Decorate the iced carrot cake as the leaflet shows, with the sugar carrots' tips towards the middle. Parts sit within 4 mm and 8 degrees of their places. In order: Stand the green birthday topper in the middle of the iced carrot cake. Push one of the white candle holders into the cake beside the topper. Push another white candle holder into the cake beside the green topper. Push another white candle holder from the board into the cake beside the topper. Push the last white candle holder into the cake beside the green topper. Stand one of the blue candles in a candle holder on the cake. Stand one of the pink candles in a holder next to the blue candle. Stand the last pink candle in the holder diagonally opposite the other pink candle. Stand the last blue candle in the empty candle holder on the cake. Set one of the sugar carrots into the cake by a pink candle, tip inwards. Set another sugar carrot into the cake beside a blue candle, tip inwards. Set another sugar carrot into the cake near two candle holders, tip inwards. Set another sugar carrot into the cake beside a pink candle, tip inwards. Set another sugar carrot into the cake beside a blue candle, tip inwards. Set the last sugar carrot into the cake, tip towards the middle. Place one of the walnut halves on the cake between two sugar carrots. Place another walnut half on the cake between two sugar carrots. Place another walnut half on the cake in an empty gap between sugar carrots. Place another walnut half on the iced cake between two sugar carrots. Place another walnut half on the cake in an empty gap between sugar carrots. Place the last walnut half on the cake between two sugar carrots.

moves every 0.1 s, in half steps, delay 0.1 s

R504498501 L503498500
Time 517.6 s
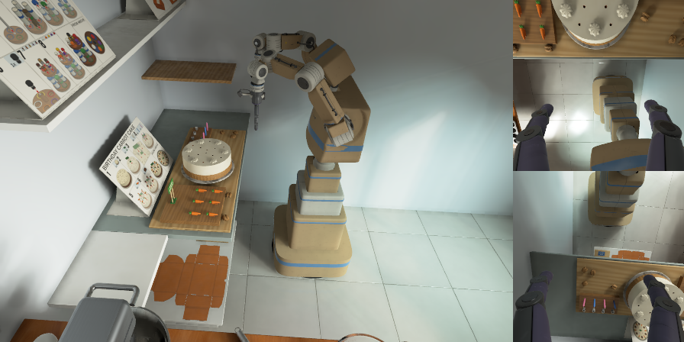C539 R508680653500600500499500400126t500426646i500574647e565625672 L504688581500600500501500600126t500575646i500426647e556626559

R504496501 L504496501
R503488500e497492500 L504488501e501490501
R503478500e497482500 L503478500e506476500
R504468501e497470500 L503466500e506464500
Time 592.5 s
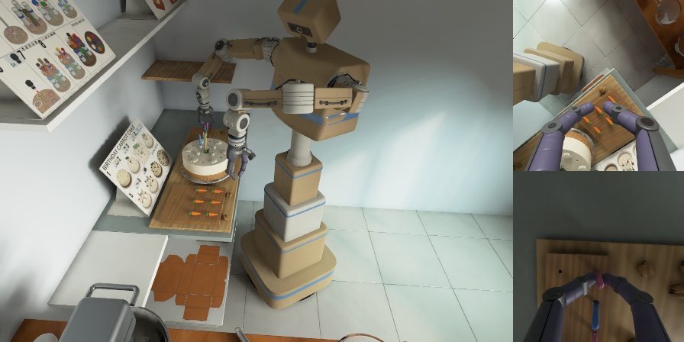C539 R432751670500598518600500495005t500490646i500511647e462640676 L486695487500600500434500425012t500515646i500486647e534607470

hold
R503478500
R500458497499502499500t500504498i500494498
R486450486499504499500i500495498
R465456473501508499500t500503499
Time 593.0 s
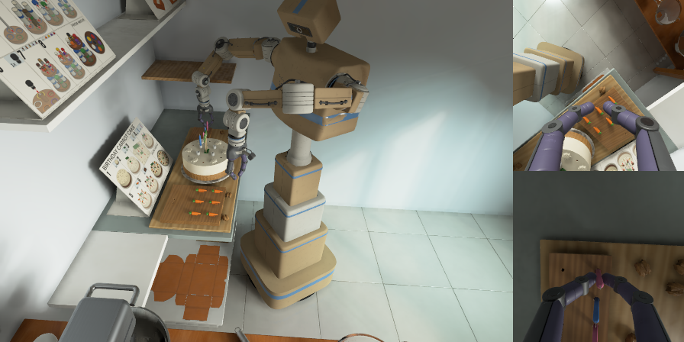C539 R431747670501598517600500494005t500490646i500511647e463638678 L486695487500600500434500425012t500515646i500486647e534607470

R437464453501512499500i500496499
R415468436500518500500
R412462424500520500500t500503499
R423446418501522501500
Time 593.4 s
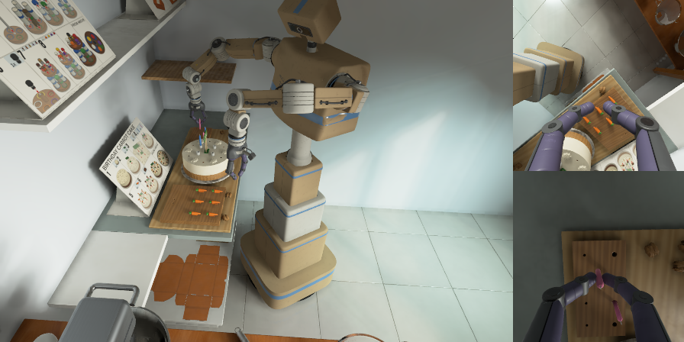C539 R419740662503599517599499486006t500490646i500512647e457637667 L486695487500600500434500425012t500515646i500486647e534607470

R451422421501522501500
R478402424501522501500
R497392428501522501500e489444442
R508394430501522501500e493434449
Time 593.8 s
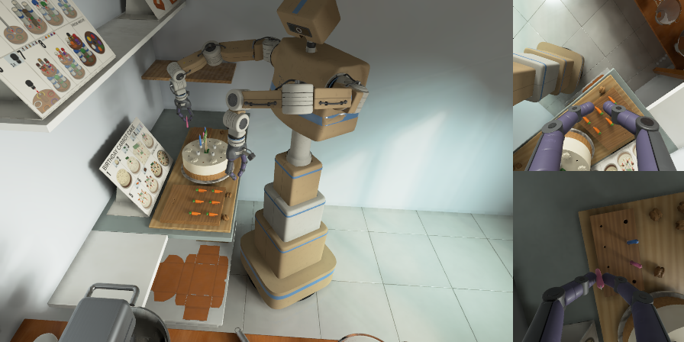C539 R407725645505599516596500471006t500490647i500512647e451633647 L486696487500600500434500425012t500515646i500486647e534607470

R519404419501522499500t500502499e496432444
R530422405501522499500e501444438
R546454397501522499500e506460439
R554474388499522499500e507470438
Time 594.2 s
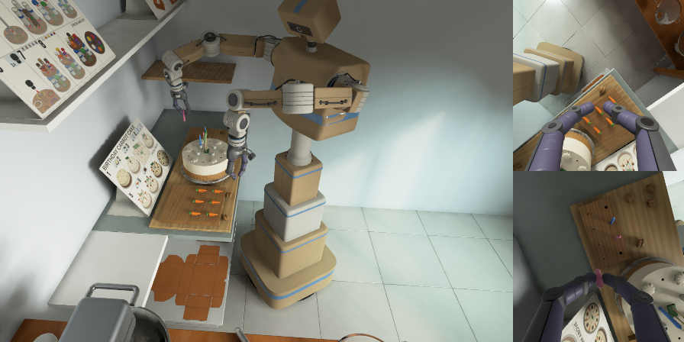C539 R409707628507598516590500456006t500489647i500512647e450620638 L486696487501600500434500425012t500515646i500486647e534607470

R560494388500522497500e508488433
R561496384499522499500e511498425
R560498385500520500500e515500420
R561498387500520500500e521504415
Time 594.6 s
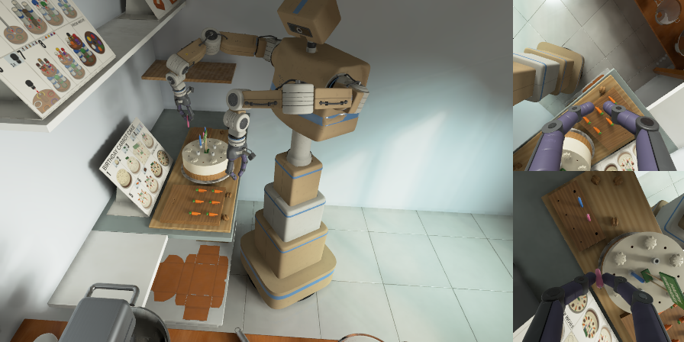C539 R419704604510598514582500443006t500489647i500512647e452615626 L486695487500600500434500425012t500515646i500486647e534607470

R561500387499522499500e526508412
R555506393499522499500e530514413
R541534423499520499500e525536427
R523564461500516500500e516560452
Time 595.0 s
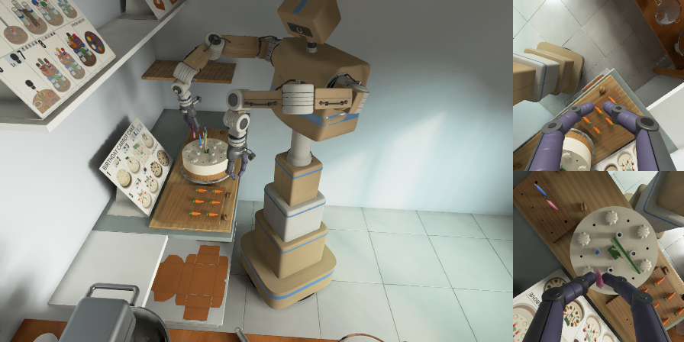C539 R430705581512598513572500431006t500489647i500512647e456615610 L486695487500600500434500425012t500515646i500486647e534607470

R511566488499510501500e505558474
R504548501
R502520504497502500500
hold
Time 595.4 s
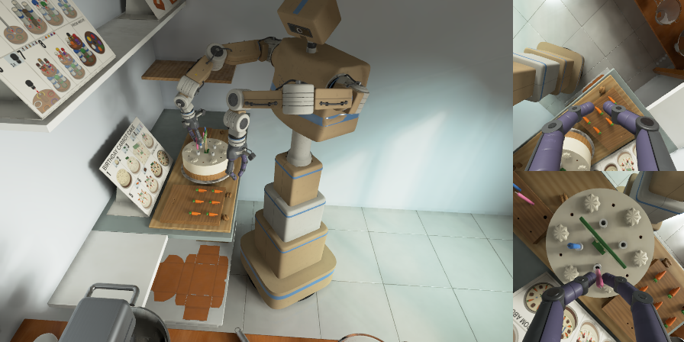C539 R432716575513598512567500426006t500489647i500512647e458624604 L486695487500600500434500425012t500515646i500486647e534607470

hold
hold
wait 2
R506498508
hold
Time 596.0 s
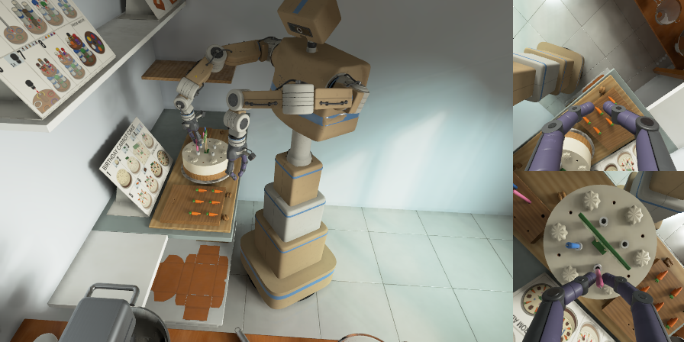C539 R432718575514598511566500425006t500489647i500512647e458625604 L486695487500600500434500425012t500515646i500486647e534607470

hold
hold
Rt500504499i500494498
Rt500507497i500490495
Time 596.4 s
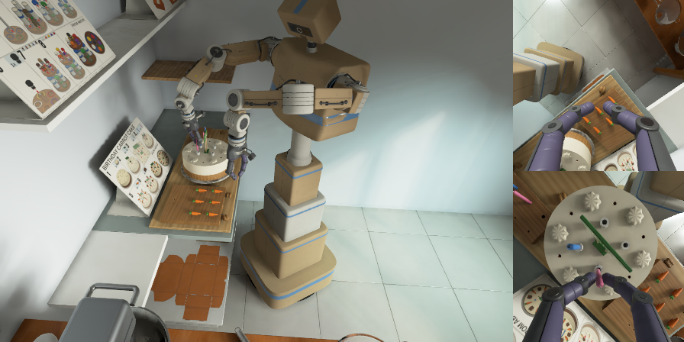C539 R432718575513598511566500425006t500489647i500512647e458625605 L486695487500600500434500425012t500515646i500486647e534607470

Rt500508497i500489495
hold
hold
R506500503
R506504503501500501500
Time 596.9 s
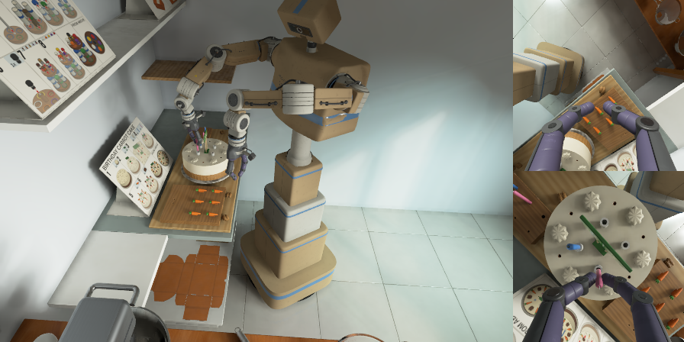C539 R433718575513598511566500425004t500490646i500511646e458625605 L486695487500600500434500425012t500515646i500486647e534607470

R504506501
R504506501
R504504504
R504504504
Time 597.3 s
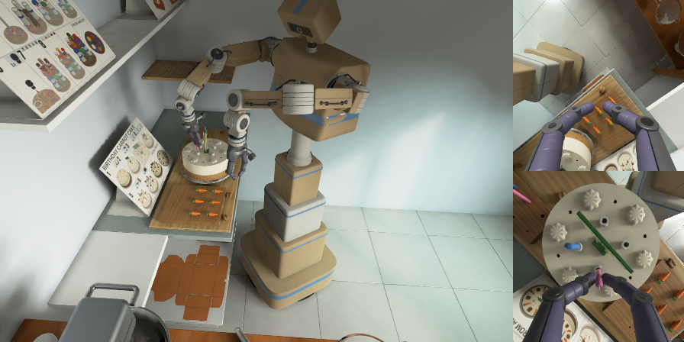C539 R433720575513598512566500425004t500490646i500511646e458627603 L486696487500600500434500425012t500515646i500486647e534607470

R504504504
R506506503
R506508503
R504510504
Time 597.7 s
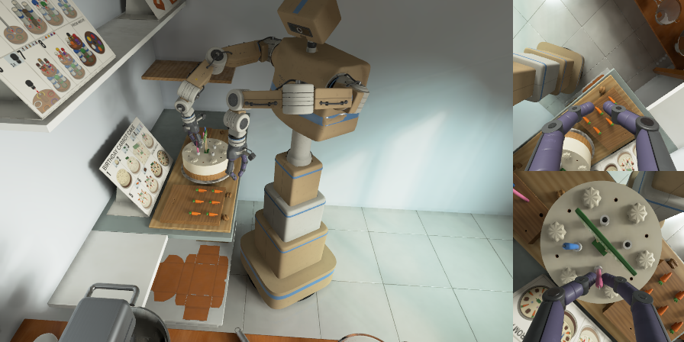C539 R433722575513598512566500425004t500490646i500511646e459628603 L486695487500600500434500425012t500515646i500486647e534607470

R504508504t500504498i500494498
Rt500501500i500499500
Rt500498500i500502500
Rt500496500i500504500
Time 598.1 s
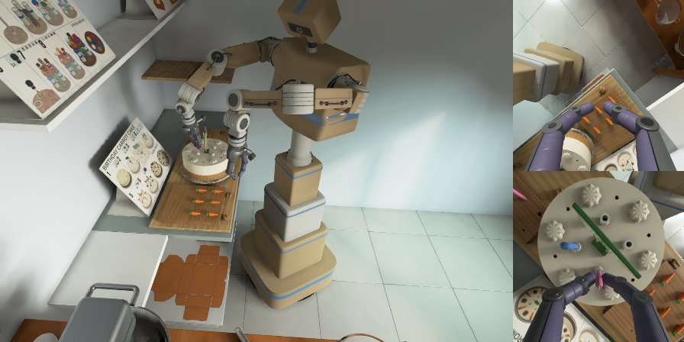C539 R433723575513598512567500425006t500489647i500511647e459629603 L486695487500600500434500425012t500515646i500486647e534607470

Rt500492500i500507500
Rt500493500i500506500
Rt500497500i500503500
hold
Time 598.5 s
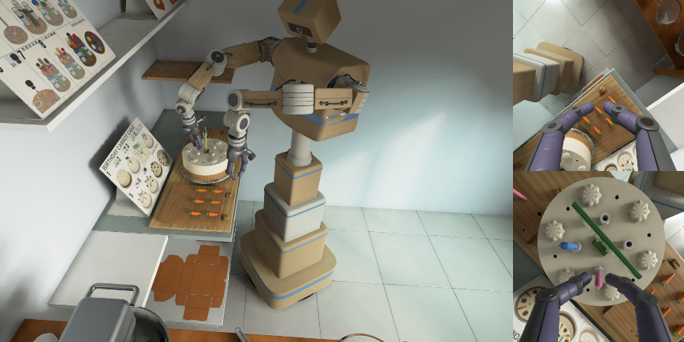C539 R432723575513598512566500425020t500481647i500518647e459629603 L486696487500600500434500425012t500515646i500486647e534607470

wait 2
R504478504
R504456504
R504436504
R507424507499502501500t500499499i500501500
